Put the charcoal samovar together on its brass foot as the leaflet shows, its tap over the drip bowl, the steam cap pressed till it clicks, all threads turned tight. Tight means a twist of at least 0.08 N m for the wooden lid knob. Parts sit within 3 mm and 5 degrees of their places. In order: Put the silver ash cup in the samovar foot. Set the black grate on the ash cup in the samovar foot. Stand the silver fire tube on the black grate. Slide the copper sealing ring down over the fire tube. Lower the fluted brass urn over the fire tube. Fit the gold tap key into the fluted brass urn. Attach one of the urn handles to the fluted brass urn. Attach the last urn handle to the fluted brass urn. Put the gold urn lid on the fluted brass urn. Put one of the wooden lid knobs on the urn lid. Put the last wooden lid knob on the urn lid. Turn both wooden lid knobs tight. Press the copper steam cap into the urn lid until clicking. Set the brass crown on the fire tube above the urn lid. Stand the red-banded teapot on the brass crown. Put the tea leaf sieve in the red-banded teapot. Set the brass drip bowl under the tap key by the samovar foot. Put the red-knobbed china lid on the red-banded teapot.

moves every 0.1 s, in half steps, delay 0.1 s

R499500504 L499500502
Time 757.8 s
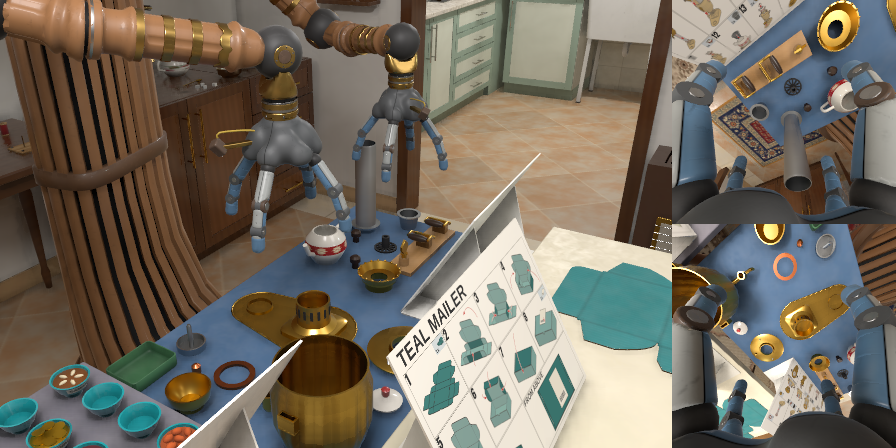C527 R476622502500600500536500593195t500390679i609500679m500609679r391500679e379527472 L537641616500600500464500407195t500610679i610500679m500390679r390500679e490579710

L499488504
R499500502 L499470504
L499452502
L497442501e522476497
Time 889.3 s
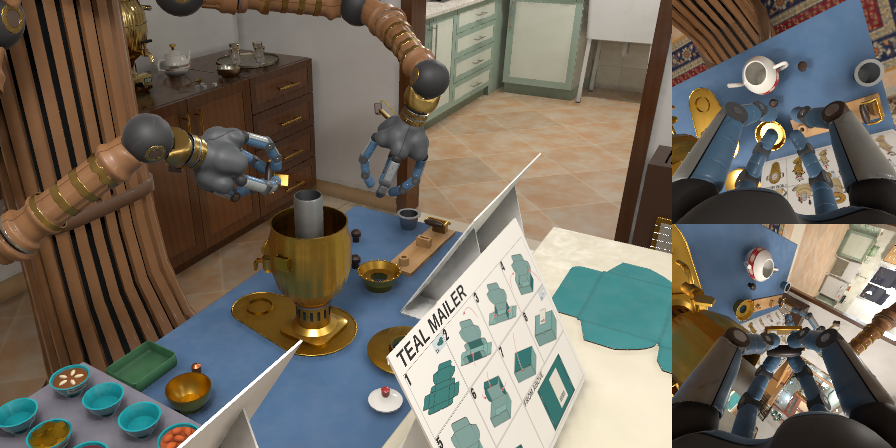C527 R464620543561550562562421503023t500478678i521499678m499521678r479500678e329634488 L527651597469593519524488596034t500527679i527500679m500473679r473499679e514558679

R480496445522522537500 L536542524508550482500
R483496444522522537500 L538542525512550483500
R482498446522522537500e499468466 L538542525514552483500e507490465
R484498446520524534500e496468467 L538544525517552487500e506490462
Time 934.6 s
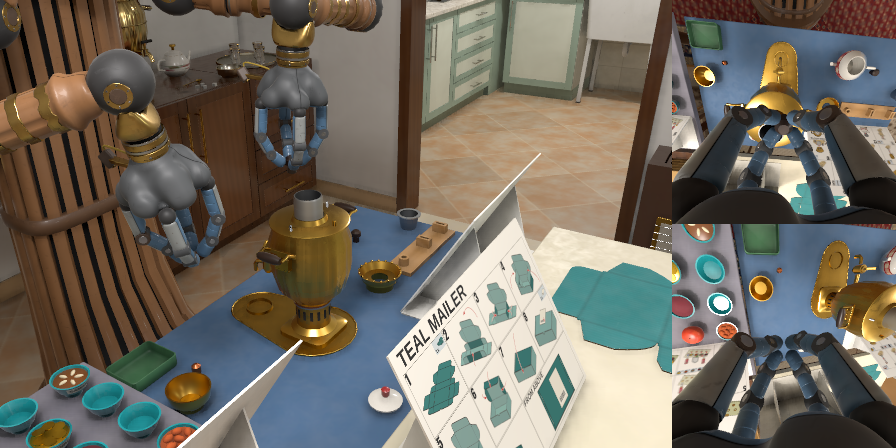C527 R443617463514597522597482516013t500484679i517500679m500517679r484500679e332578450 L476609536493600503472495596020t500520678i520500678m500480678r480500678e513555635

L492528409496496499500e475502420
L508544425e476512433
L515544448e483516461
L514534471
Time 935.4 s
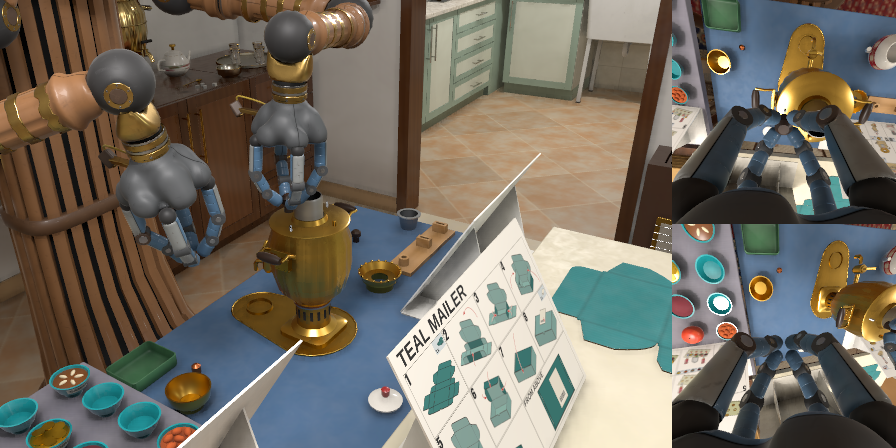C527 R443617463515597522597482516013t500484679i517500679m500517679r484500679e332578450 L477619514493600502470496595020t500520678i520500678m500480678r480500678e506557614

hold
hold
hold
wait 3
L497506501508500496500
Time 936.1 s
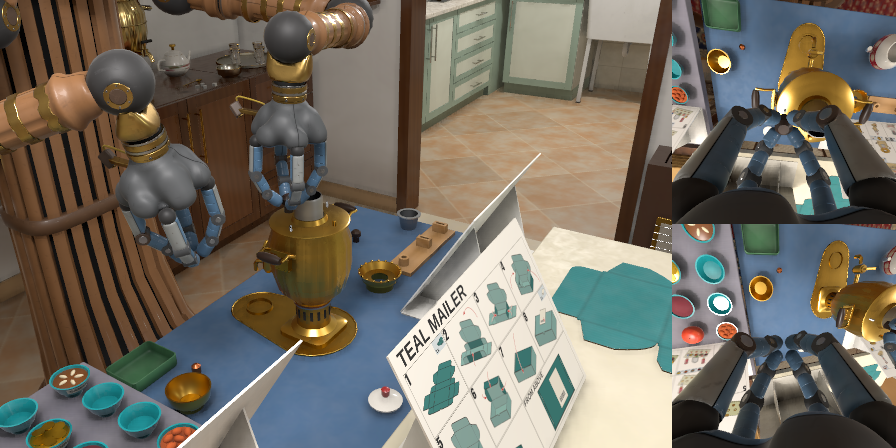C527 R443617463515596522597482516013t500484679i517500679m500517679r484500679e332578450 L477619514494600501470497595020t500520678i520500678m500480678r480500678e506558614

L495512496516498489500
L492520491525500481500
L489524490532500479500e454454407
L490522492532500479500e449444405
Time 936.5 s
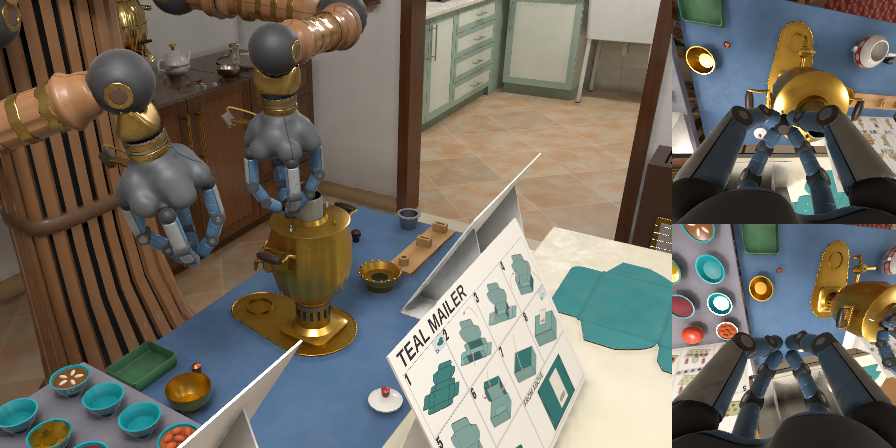C527 R443617463514597522597482516013t500484679i517500679m500517679r484500679e332578450 L476622513503599516469486594020t500520678i520500678m500480678r480500678e502555605

L494518494526500479500e450448421
L495514496518500485500e458464440
L498508499512500489500e469480458
L499508502506500496500e483494475
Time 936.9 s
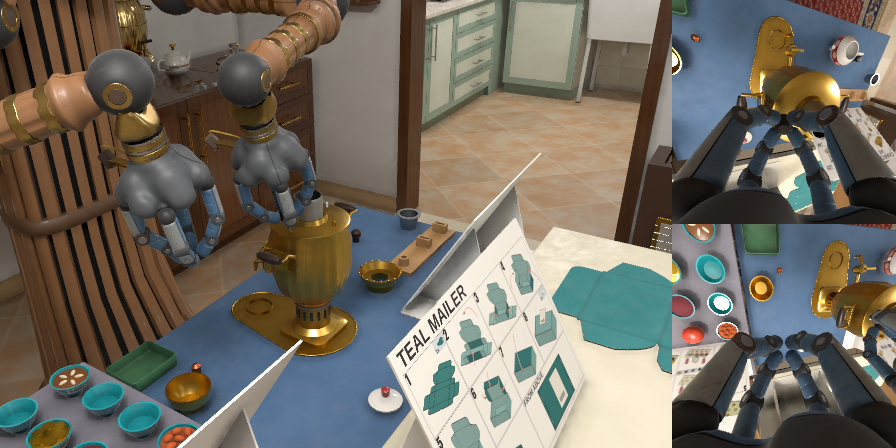C527 R442617463515596522597482516013t500484679i517500679m500517679r484500679e332578450 L475625512515593533466473590020t500520678i520500678m500480678r480500678e493545589

L499508504
L501506504497500501500
L502504507492500506500
L505504510481500513500
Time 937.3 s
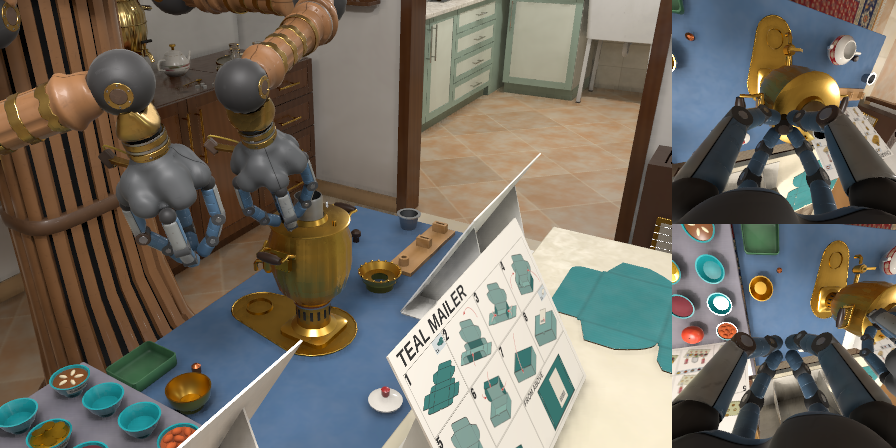C527 R443617463515596522597482516013t500484679i517500679m500517679r484500679e332578450 L475627512515593534466473590020t500520678i520500678m500480678r480500678e491544587

L508500515470500520500t500490494m499517490r517500490
L510500520465500524500e559522597
L509502518464500526500e553524597
L505500510475500517500e531520565
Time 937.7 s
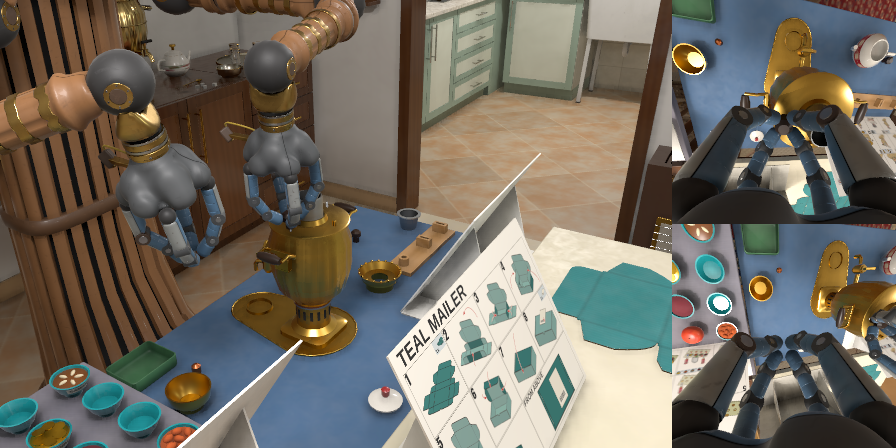C527 R443617463515596522597482516013t500484679i517500679m500517679r484500679e332578450 L476627513504599516469486594020t500520678i520500678m500480678r480500678e501547602

hold
L497500501
hold
hold
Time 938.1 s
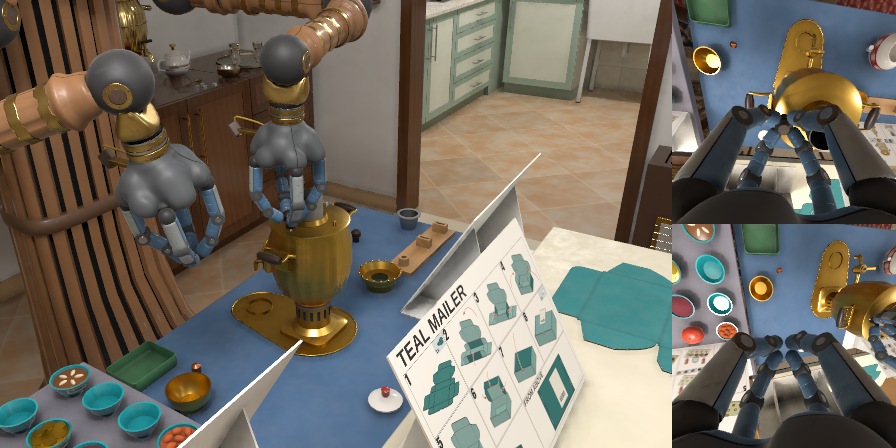C527 R442617463515596522597482516013t500484679i517500679m500517679r484500679e332578450 L476627514496600506470494595021t500520678i520500678m500480678r480500678e506549611

hold
L500500506
L500500506
hold
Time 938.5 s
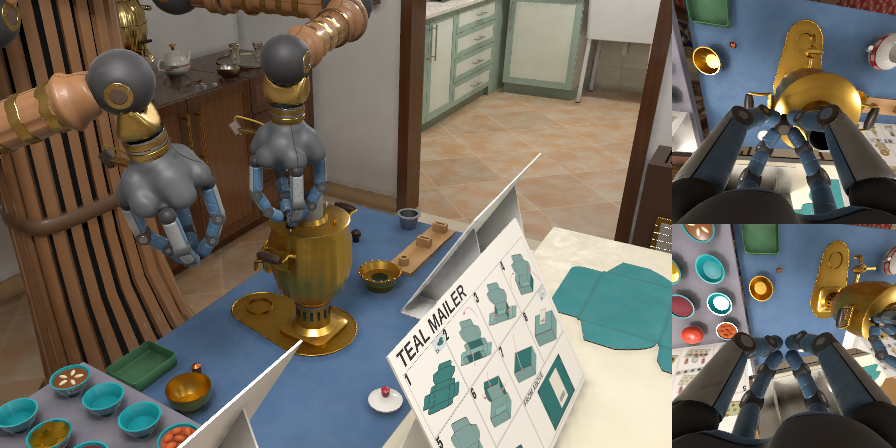C527 R443617463515596522597482516013t500484679i517500679m500517679r484500679e332578450 L477627514496600505470494595021t500520678i520500678m500480678r480500678e506549611

hold
L502506507495500503500
L504508508492502506500
L502506507494514506500
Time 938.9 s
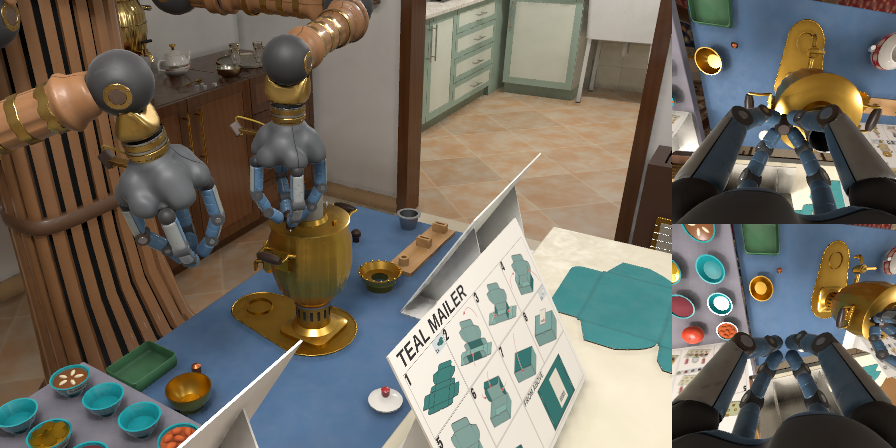C527 R443617463515596522597482516013t500484679i517500679m500517679r484500679e332578450 L477628514495600503470495595021t500520678i520500678m500480678r480500678e506550613

L501504504497526503500
L501502503500530500500
L501500503501530498500t500492497i488500494m500513494r513500493
L501500504500520500500t500497499i496500498m500504498r504500498
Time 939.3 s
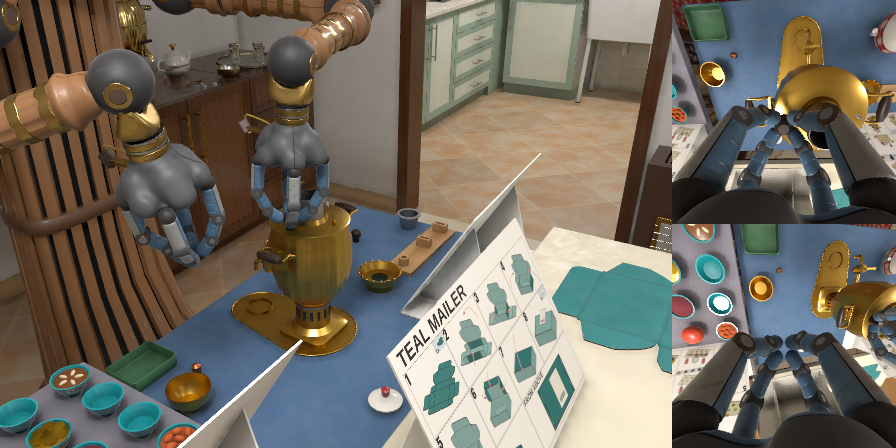C527 R443617463515596522597482516013t500484679i517500679m500517679r484500679e332578450 L477628514493600503488497599021t500520678i520500678m500480678r480500678e507552614

L501500504t500501500i501500500m500499500r499500500
Lm500499500r499500500
Lt500502500i501500500m500499500r498500500
Lt500503500i502500500m500498500r498500500
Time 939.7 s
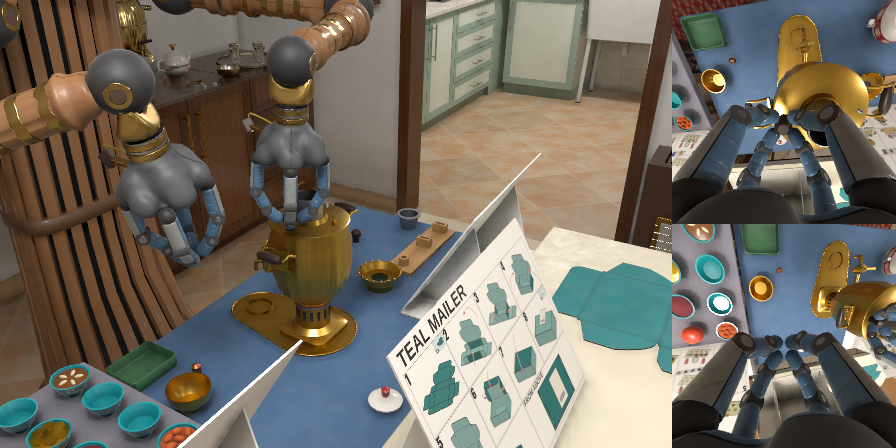C527 R443617463515596522597482516013t500484679i517500679m500517679r484500679e332578450 L477628514493600503494497600025t500521678i522500679m500477679r478500678e507552614

Li502500499m500499499
Lt500503500m500499499
Lt500503500
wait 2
Lt500503501
hold
L501498504
L501478504e501480498
L502456507t500506502i504500501m500497501r496500500
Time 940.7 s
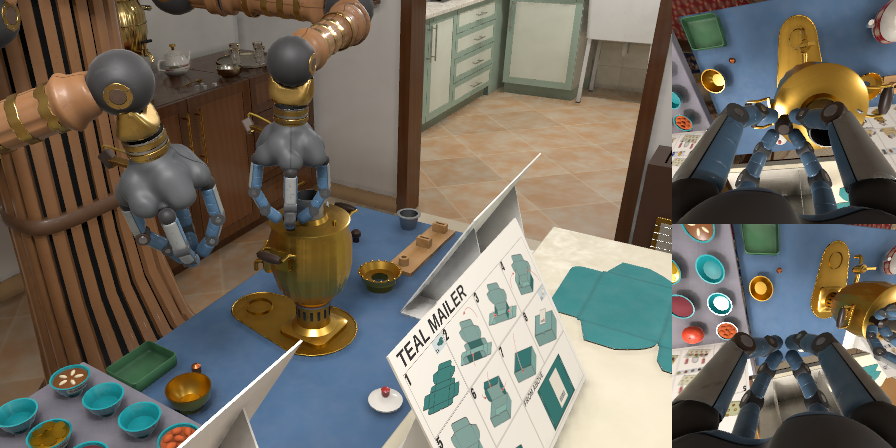C527 R443617463515596522597482516013t500484679i517500679m500517679r484500679e332578450 L477628514493600503494496600028t500524677i524500678m500476678r476500679e507552614

L503444516t500507501i506500501m500494501r493500500
L505446531501502498500t500505501
L512452559t500502500e519470546
L522458581498502499500m500498500e525474573
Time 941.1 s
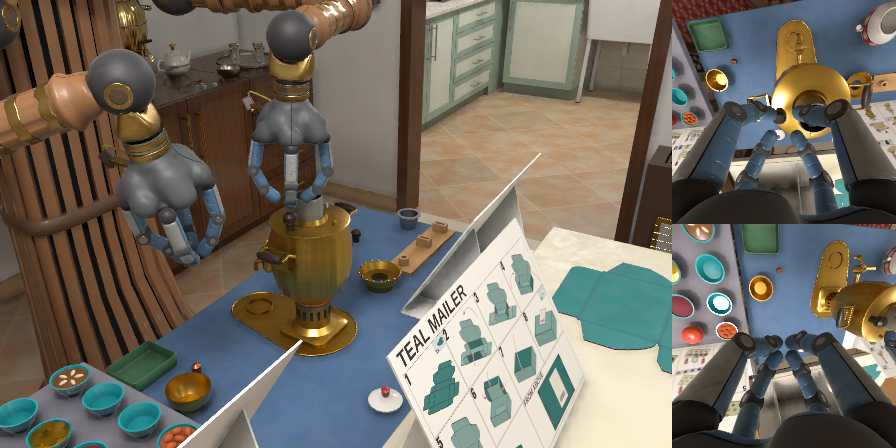C527 R443617463515596522597482516013t500484679i517500679m500517679r484500679e332578450 L478619517494600503494497600038t500530679i528500678m500472679r472500678e508546617

L527476597498504499500e525482590
L529494604i501500500e521494591
Re507498498 L529508604502502501500e517506596
L530514602500502500500e513510597
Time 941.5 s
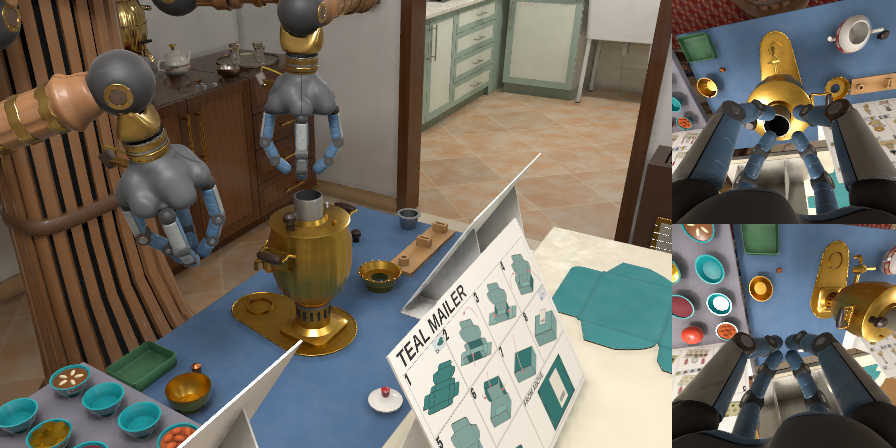C527 R443617463515596522597482516013t500484679i517500679m500517679r484500679e332579450 L483612537495600502496498600042t500531679i530500679m500470679r470500679e514542637

L528526602500504500500e508512597
L529532600e502512597
L529538600503502499500
L529540598
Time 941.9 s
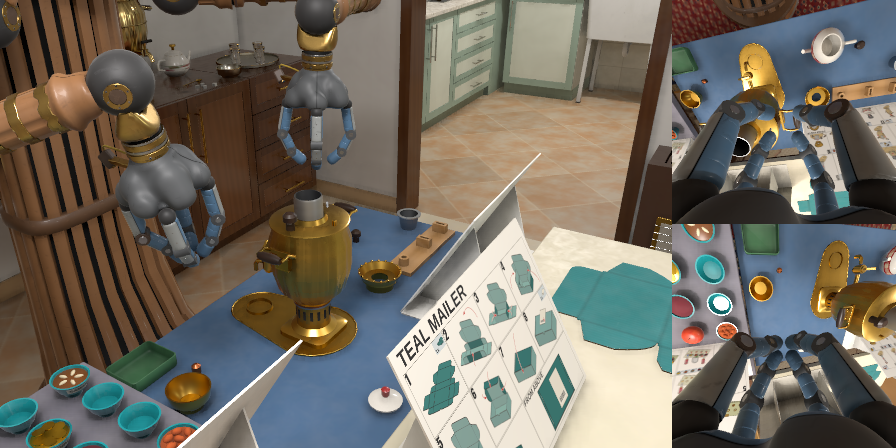C527 R443617463515596522597482516013t500484679i517500679m500517679r484500679e332578450 L489615556496600501499499600042t500531679i531500679m500470679r470500679e516545660

L530544596500502500500
L528548593500502500500e483516591
L527552591
L528554589501502498500
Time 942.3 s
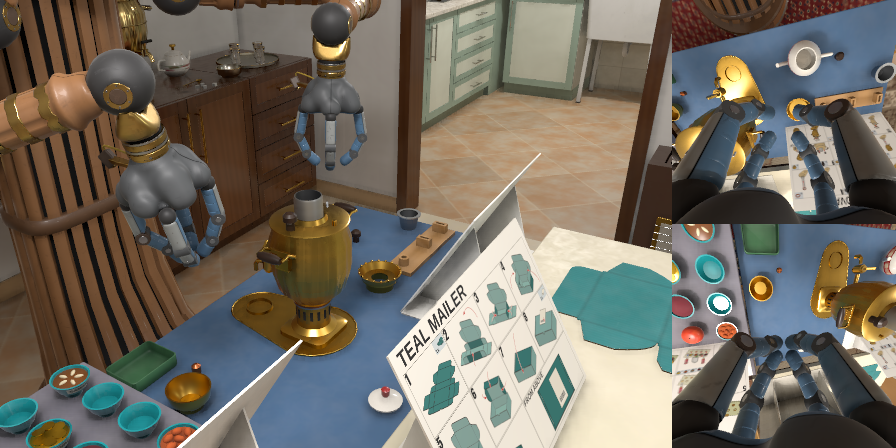C527 R443617463515596522597482516013t500484679i517500679m500517679r484500679e332578450 L495624577496600501500499600042t500531679i531500679m500470679r470500679e513550682

L526558588
L525560586501502498500e469520576
L523564583e468514572
L522566581501502498500
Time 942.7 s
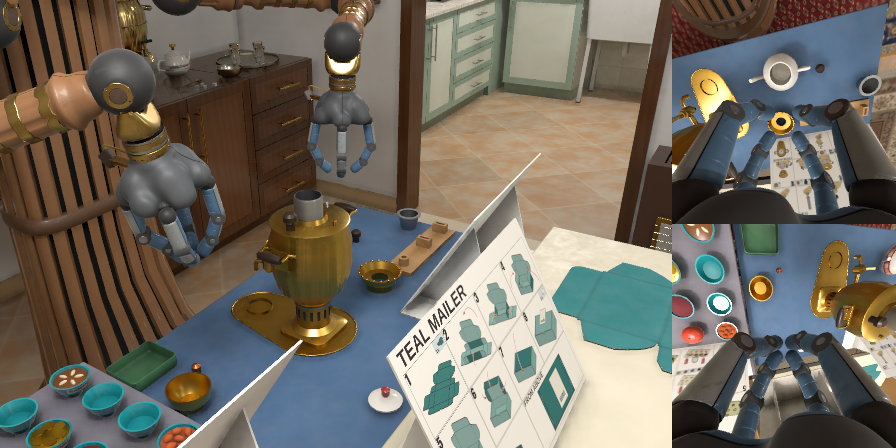C527 R443617463515596522597482516013t500484679i517500679m500517679r484500679e332578450 L502638598497600501502499600042t500531679i531500679m500470679r470500679e506555701

L523570577
L523574573501502498500
L520580568
L518584562501502498500e469528538
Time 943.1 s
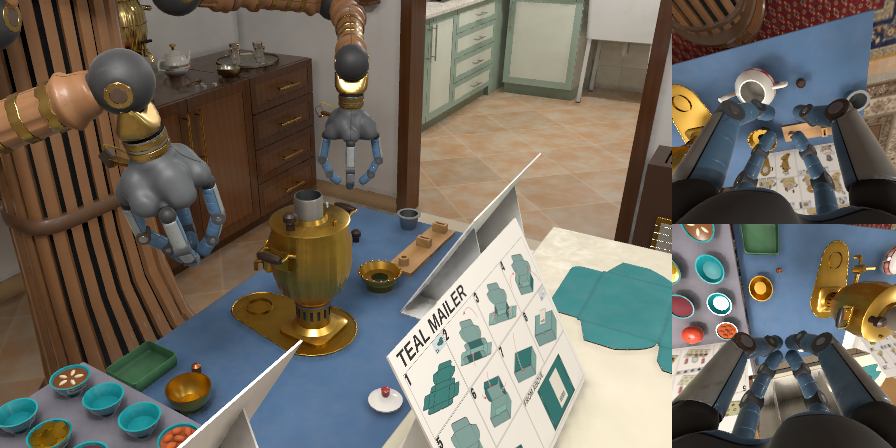C527 R443617463515597522597482516013t500484679i517500679m500517679r484500679e332579450 L507653615498600501503499600042t500531679i531500679m500470679r470500679e497561716

L516588556499504497500e472530527
L511592544e477536518
L503594522499502497500
L499588504499504497500
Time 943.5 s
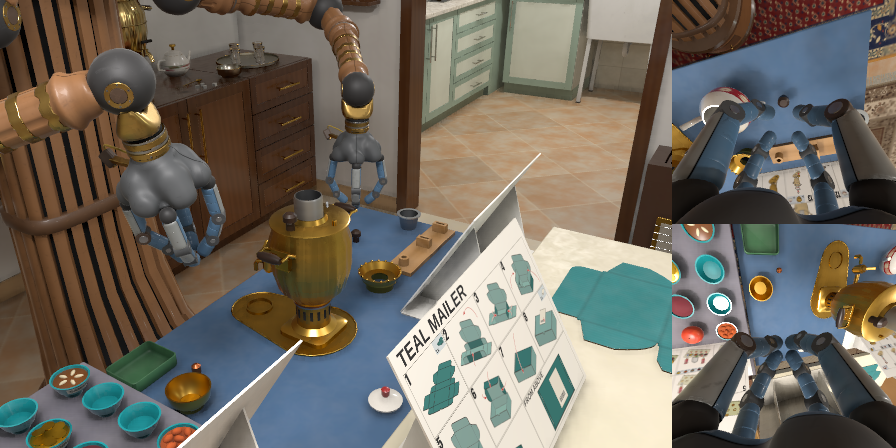C527 R443617463515597522597482516013t500484679i517500679m500517679r484500679e332578450 L511673627498600500505500600042t500531679i531500679m500470679r470500679e491569723

L496566494
L493540489
L494518492501500498500
hold
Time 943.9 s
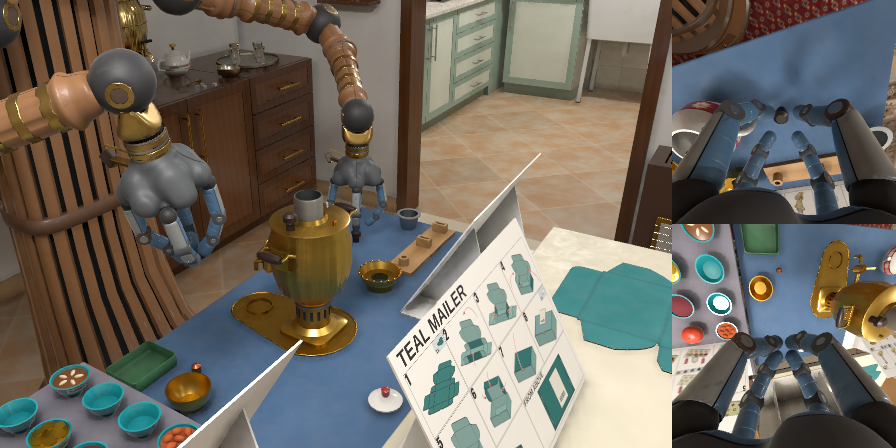C527 R443617463514597522597482516013t500484679i517500679m500517679r484500679e332578450 L511687626499600500507500600042t500531679i531500679m500470679r470500679e489578720

hold
hold
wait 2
L498502499
L499502497
